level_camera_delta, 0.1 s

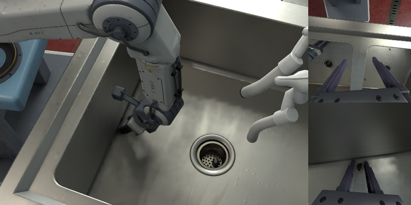R -120 973 481, -41 88 26, 55 0 84, 28. L -3 684 737, 0 100 0, 17 0 99, 80. Camera 1531, -5 87 49, 100 5 0

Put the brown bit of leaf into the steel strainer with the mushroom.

R500501500500500500497 L500500500
